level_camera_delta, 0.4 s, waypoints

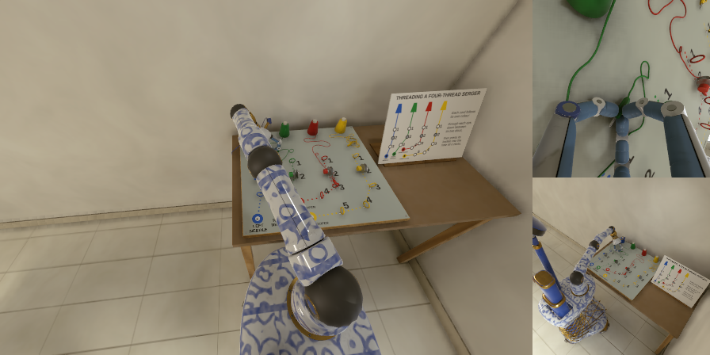R 41 640 665, 58 81 -1, 38 -29 -88, 8, tips 0 -13 133, 10 5 131, -10 8 133. Base. Head -6 51. Camera 1430, 0 78 62, 100 0 0

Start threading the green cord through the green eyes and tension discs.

R500502501500500500497t500502499i500500500m502498498 B500500500 E501500
